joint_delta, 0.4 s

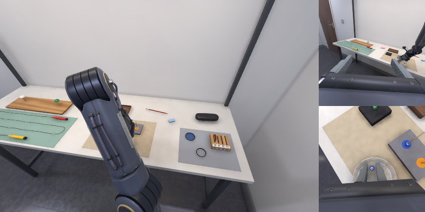R joints 16 26 -53 129 112 27 44, 284 -507 822, 42 -25 -88, -52 -86 0, 22. L joints -5 3 -2 137 98 50 34, 383 31 1104, 47 -87 -13, -88 -47 -1, 110. Torso joints 487. Camera -15 -84 1509, 12 -74 -66, -99 -16 0

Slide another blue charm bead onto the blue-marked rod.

R497497501500496495504486
